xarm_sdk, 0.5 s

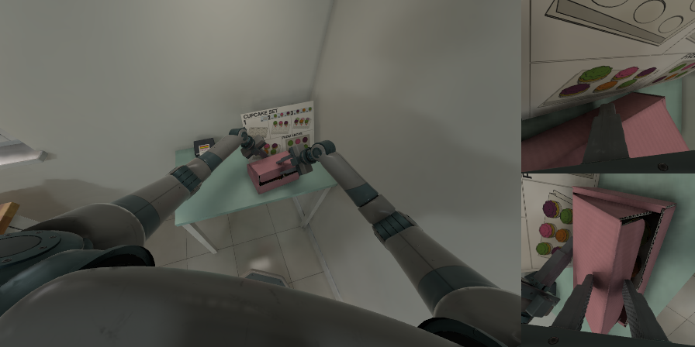R 665 20 135, 20 56 -80, -70 -49 -52, 45. L 777 107 64, 32 -50 -81, 44 -68 59, 0. Base. Head 11 54. Camera 128 15 825, 57 12 -82, 20 -98 0
right.set_servo_cartesian([664.7, 19.8, 134.6, -147.0, 17.0, -44.0])
right.set_gripper_position(297)
left.set_servo_cartesian([777.3, 106.6, 64.4, 144.0, 0.0, 32.6])
left.set_gripper_position(0)
base.move(0.0, 0.0, 0.0)
head.move(11.5, 54.5)

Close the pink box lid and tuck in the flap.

right.set_servo_cartesian([653.3, 11.8, 118.6, -147.8, 17.4, -43.7])
right.set_gripper_position(493)
left.set_servo_cartesian([777.3, 108.3, 64.9, 144.0, 0.2, 32.5])
head.move(11.4, 54.5)
